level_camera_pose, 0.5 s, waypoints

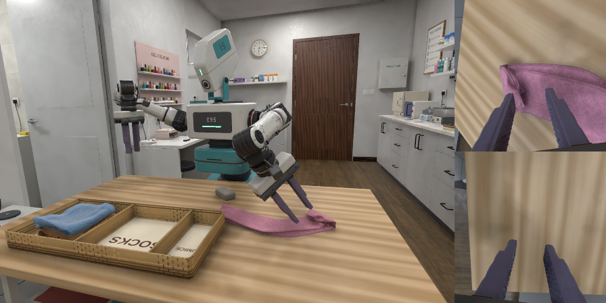R -411 194 1113, 0 100 0, -39 0 -92, 39. L 193 306 684, 56 80 20, -75 60 -28, 44. Base. Camera 1137, -1 19 98, 100 3 0
R397549528500600500461500408039 L548577421556580520425560472044 B500500500

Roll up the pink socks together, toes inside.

L554568426512599504407513466040
